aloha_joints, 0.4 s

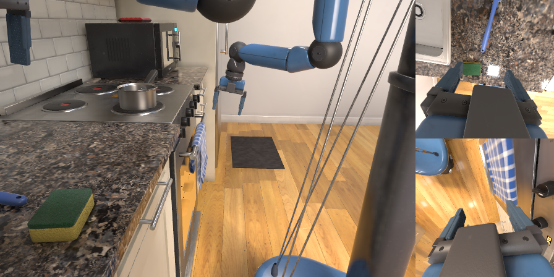R joints 38 -9 102 6 -85 -122, 355 -400 879, 17 -1 -98, 98 -10 17, 94. L joints 10 45 74 2 -109 -10, 686 321 1153, 17 0 -99, 0 -100 0, 94. Torso joints 817. Camera 346 731 1204, 7 -93 -37, -100 -8 0
[0.183, 0.784, 1.295, 0.031, -1.910, -0.171, 1.00, 0.655, -0.160, 1.789, 0.097, -1.485, -2.127, 0.99, 0.817]

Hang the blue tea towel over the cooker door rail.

done
